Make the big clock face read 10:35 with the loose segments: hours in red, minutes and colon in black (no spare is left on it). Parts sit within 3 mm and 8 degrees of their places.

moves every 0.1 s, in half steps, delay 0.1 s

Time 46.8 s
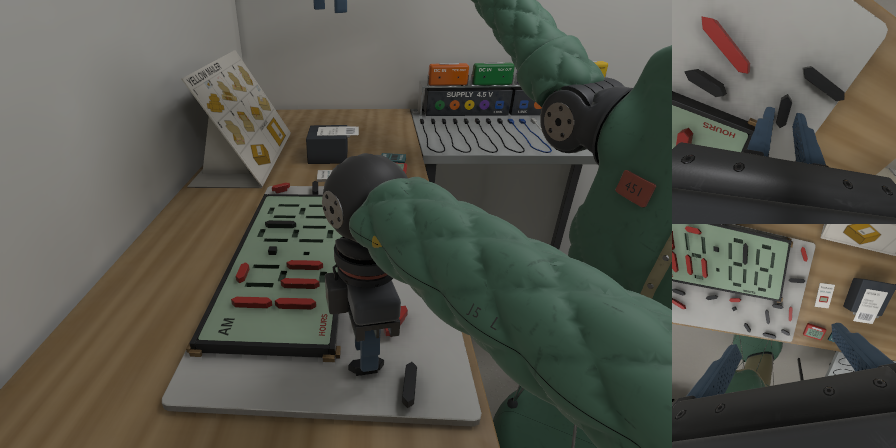C530 R495515464500600499466501594110e576483559 L505604342500600500515500401024e581553242

L502522500
L502520500
L502508500500500500476
L502500500
hold
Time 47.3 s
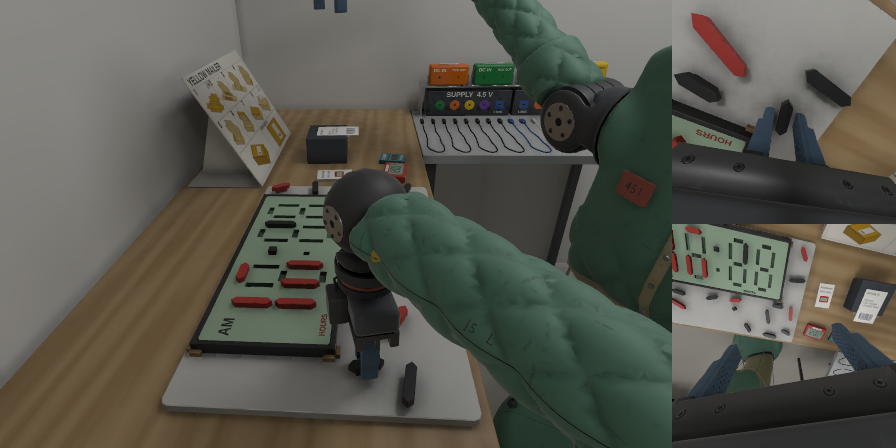C530 R495515464501600499466501594110e576483559 L505608343501600500515500401022e581556242

L502498498
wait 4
L502500498
hold
hold
L502480498
L500460502500496502500
L490450522500486502500e476470524
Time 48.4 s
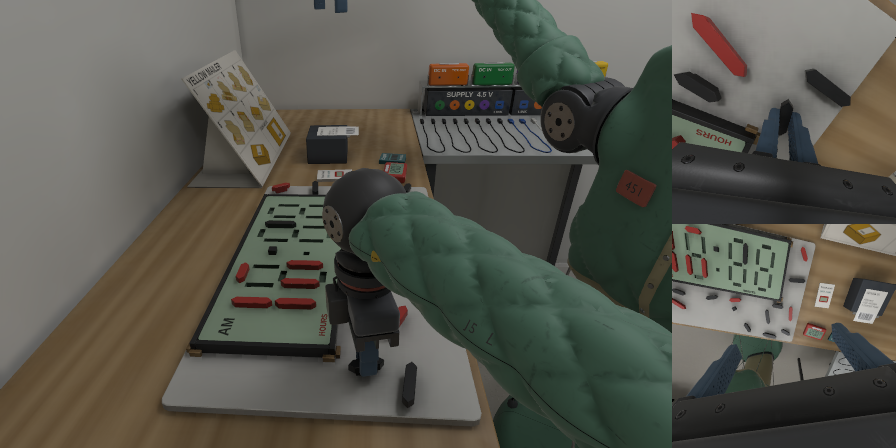C530 R495515464500600499466501594110e576483559 L505607342501600500515500401013e581555242

L477456546500474500500
L465472565500468500500
L459486579500464500500
L457496581500462500500
L457496581500462500500e433492573
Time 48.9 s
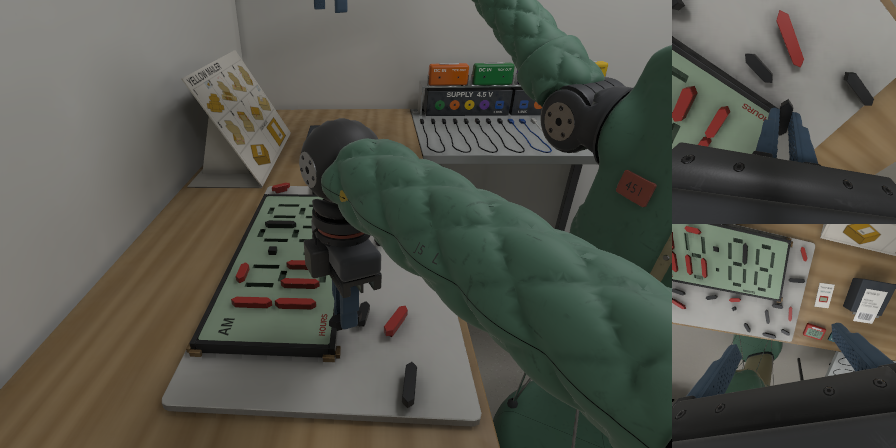C530 R495515465501600499466501594110e576483559 L498598355500600500537500407013e570549253

L459496579500464502500e439488573
L459496579500464502500
L457496581500464502500
L457496581502462500500
L457498581502462500500e447496585
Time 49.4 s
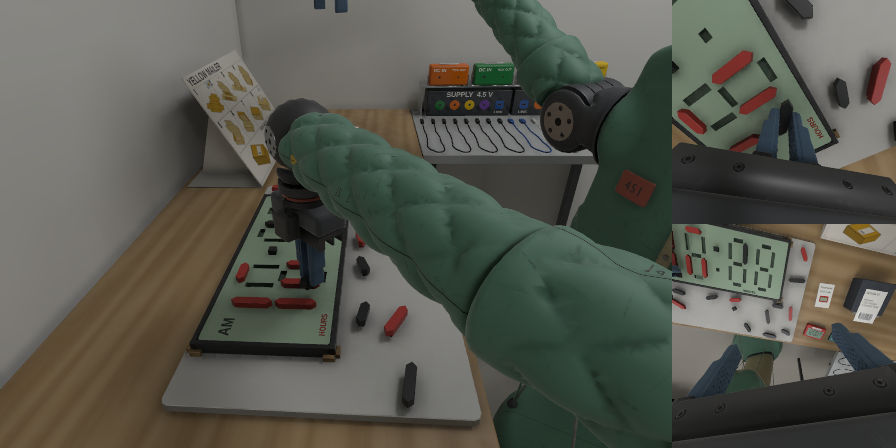C530 R495515464500600499466501594110e576483559 L485598377500600499567499425013e554546272

L455498581500462502500
L457496579500464502500
L457496581500464502500
L457496579500464502500e459502593
L457498581500462502500e463500595
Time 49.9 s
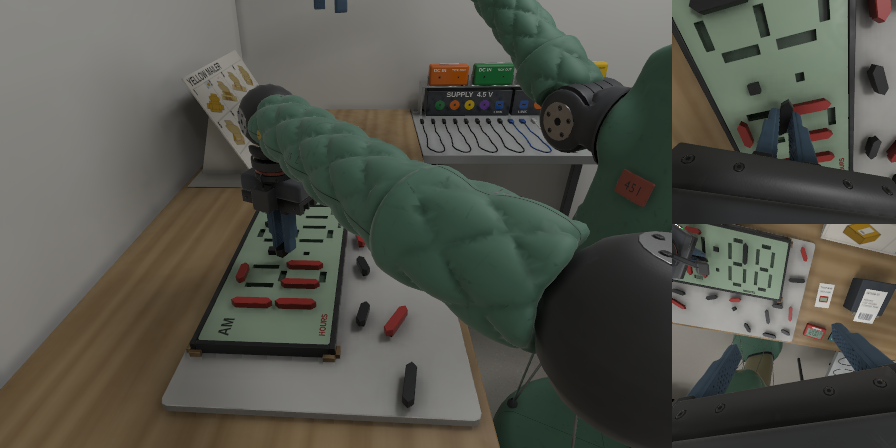C530 R495515464500600499466501594110e576482559 L473598399501600500588499452013e542545294

L457498581500462502500e464504599
L459500579500464502500e469510598
L465506565500466502500e475510586
L475510548502470500500e481512568
L488506526502482500500
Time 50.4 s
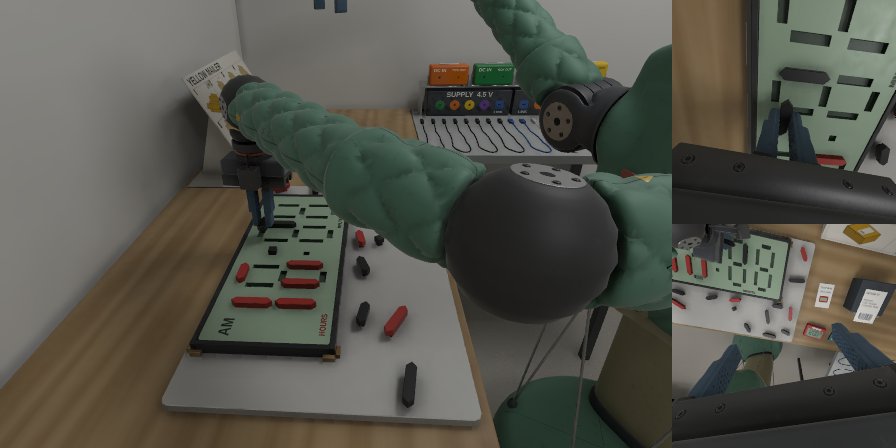C530 R495515464500600499466501594110e576482559 L462599420500600499599499484013e535544316

hold
hold
hold
L502498500
hold
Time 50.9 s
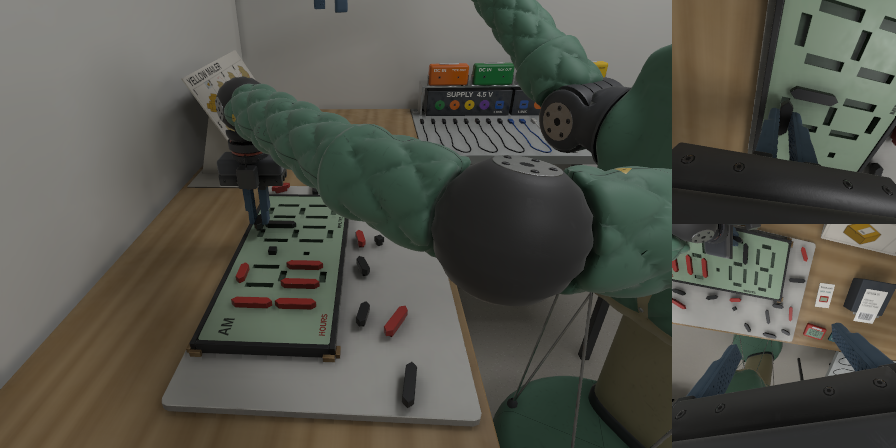C530 R495515464500600499466501594110e576482559 L460601423500600500600500492013e534545320

L502504500
L502512500
L502516500
L502514500
L502512500
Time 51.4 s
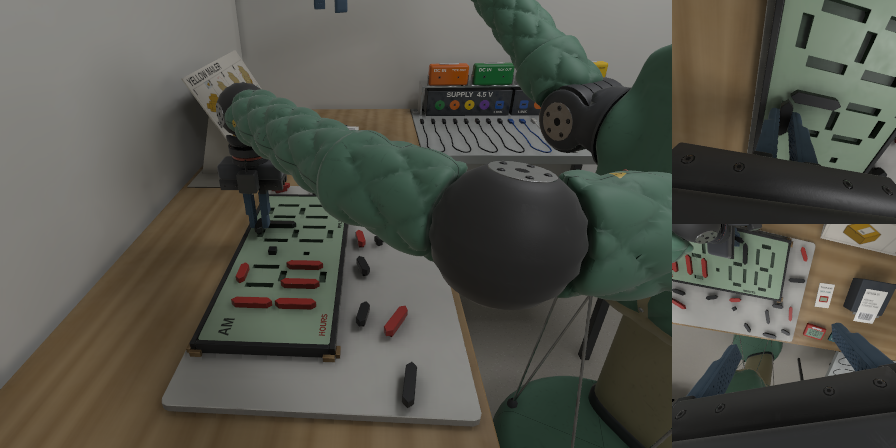C530 R495515464500600499466501594110e576482559 L460603424501600500600499492013e533546321

L502510500
L502508500
L502502498
hold
hold
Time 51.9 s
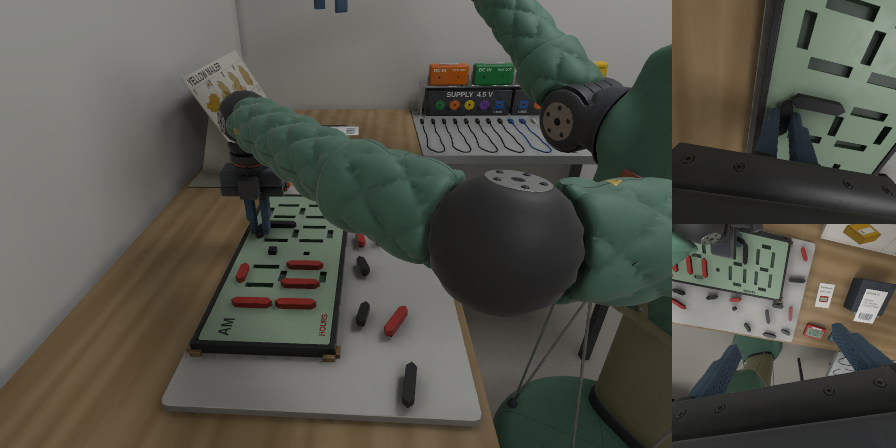C530 R495515464500600499466501594110e576482559 L460606424501600500600500492013e533548321

L502496498
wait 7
L504496498500500500511
hold
hold
L502496500
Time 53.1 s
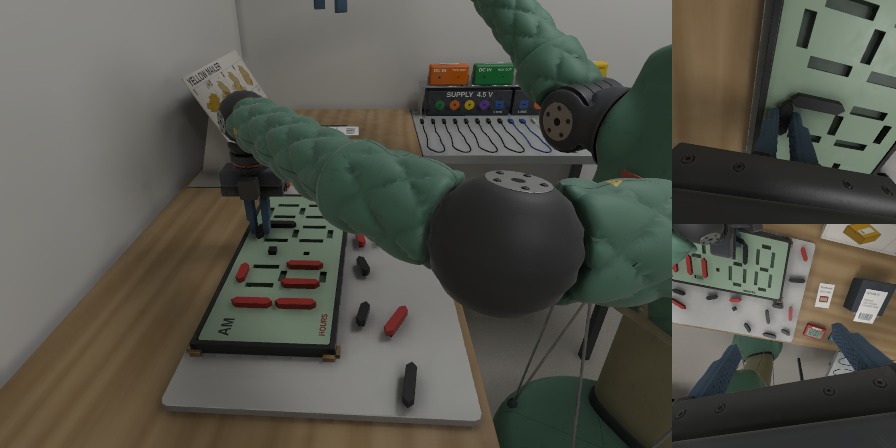C530 R495515464500600499466501594110e576482559 L460606424501600500600499492023e533548320

L502494500
L502482500
L508470498500496502500
L534468495500488502500
L562474491500480500500
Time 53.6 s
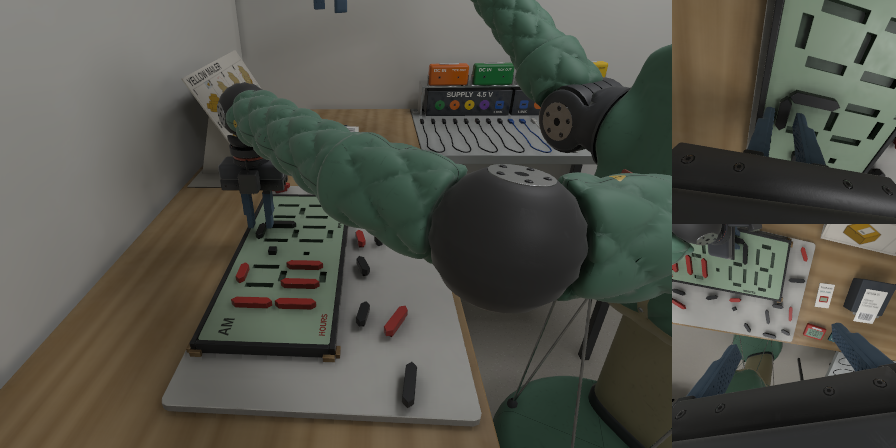C530 R495515464501600499466501594110e576482559 L461602424500600500600500494024e533547320

L584484487500474500500e511490462
L596492487500472500500e515486456
L604494488500470500500e515490456
L602496488500472498500e515494458
L604498488500472498500e515492462
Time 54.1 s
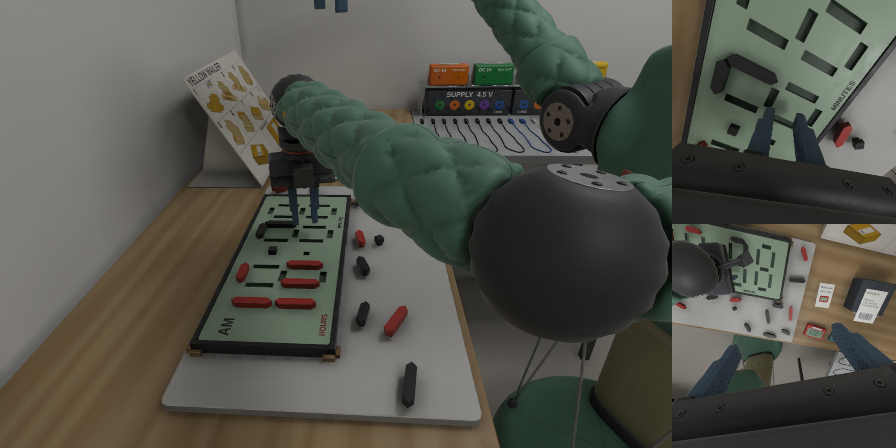C530 R495515464500600499466501594110e576482559 L484600421499600500598501518024e538542308

L606498488500470498500
L604498488500470498500
L600502488500472498500
L584516489500474500500e508502478
L562526493500478500500e504508486
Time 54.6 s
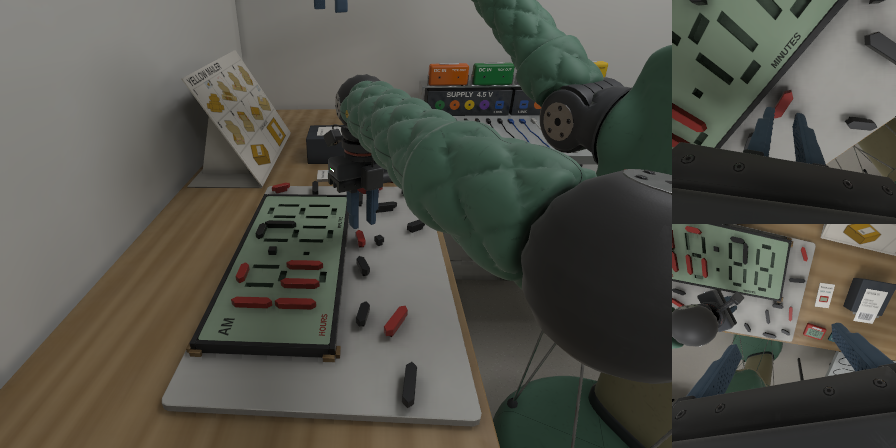C530 R495515464500600499466501594110e576482559 L510601418500600500590500543024e542538297

L532520496500486498500e500510494
hold
hold
hold
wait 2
L504504496500502500500
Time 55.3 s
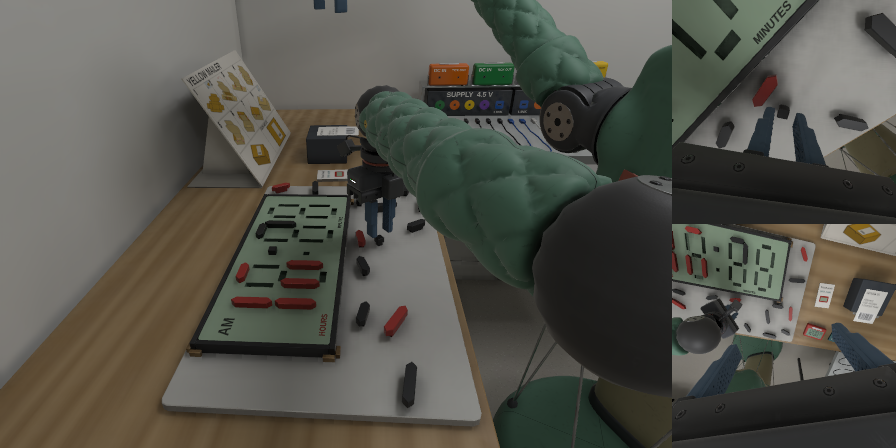C530 R495515464500600499466501594110e576482559 L516604417500600500586500550024e543538295

L504510494500504500500
L504512494
L502510498
L502508498
L502506500500500500476
